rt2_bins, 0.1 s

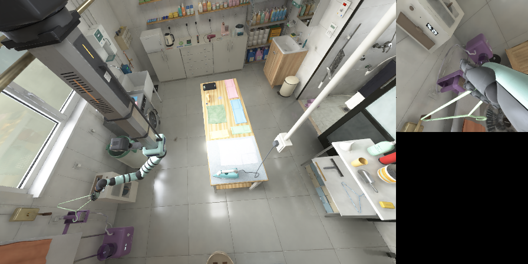R 708 317 1139, 95 30 6, -1 21 -98, 0, tips 55 100 78, 22 54 76, 5 52 80, -12 52 76, -29 49 70. Base. Camera -490 548 2382, 9 -53 -84, -99 6 -14

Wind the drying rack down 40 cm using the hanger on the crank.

0 132 138 128 133 131 127 255 128 128 128 128 128 128 128 128 128 128 128 128 128 128 128 128 128 128
